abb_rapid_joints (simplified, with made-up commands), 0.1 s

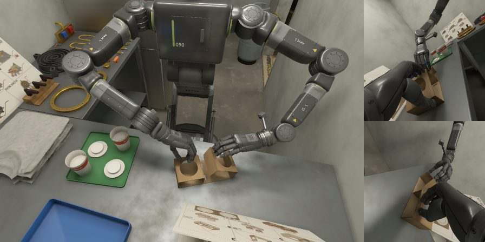R joints 78 28 -100 92 104 -33 -64, 451 31 71, 30 18 -94, -31 95 9, 16, tips 15 32 124, 21 62 126, 4 62 125, -13 63 122, -28 65 109. L joints 58 67 -93 98 -2 36 59, 404 183 75, 19 -59 -79, -25 75 -62, 82, tips 15 2 124, 21 -95 125, 4 -95 125, -13 -96 121, -28 -97 106. Torso joints 341. Base. Camera 851 85 763, -64 -10 -76, -15 99 0
T_ROB_R: MoveAbsJ [77.8,28.1,-99.6,91.9,103.5,-33.3,-64.3], v10, fine, tool0;
T_ROB_R: g_MoveTo 15.6;
T_ROB_R: Set_thumb [14.7,31.6,124.1];
T_ROB_R: Set_index [21.0,62.4,125.7];
T_ROB_R: Set_middle [3.9,62.1,125.2];
T_ROB_R: Set_ring [-12.6,62.7,121.6];
T_ROB_R: Set_little [-27.6,64.8,109.2];
T_ROB_L: MoveAbsJ [58.2,67.1,-93.1,97.9,-1.8,35.9,58.5], v10, fine, tool0;
T_ROB_L: g_MoveTo 82.2;
T_ROB_L: Set_thumb [15.0,1.9,124.2];
T_ROB_L: Set_index [20.7,-95.2,125.1];
T_ROB_L: Set_middle [4.1,-95.3,125.2];
T_ROB_L: Set_ring [-12.6,-95.7,121.5];
T_ROB_L: Set_little [-27.8,-96.8,106.2];
Set_torso [341.4];
Set_base [0.0,0.0,0.0];

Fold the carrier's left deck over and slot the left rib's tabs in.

T_ROB_R: MoveAbsJ [77.1,27.9,-99.6,91.4,103.9,-33.3,-65.2], v40, fine, tool0;
T_ROB_R: g_MoveTo 15.9;
T_ROB_R: Set_thumb [18.1,31.1,124.3];
T_ROB_R: Set_middle [4.0,61.7,125.5];
T_ROB_R: Set_ring [-12.6,63.0,121.7];
T_ROB_R: Set_little [-27.6,64.6,109.1];
T_ROB_L: MoveAbsJ [69.2,65.8,-102.1,101.9,-13.6,27.7,72.9], v500, fine, tool0;
T_ROB_L: g_MoveTo 81.9;
T_ROB_L: Set_thumb [14.9,1.9,124.3];
T_ROB_L: Set_index [21.7,-95.2,125.5];
T_ROB_L: Set_middle [4.1,-95.7,125.3];
T_ROB_L: Set_ring [-12.6,-95.9,121.5];
T_ROB_L: Set_little [-27.6,-96.7,106.4];
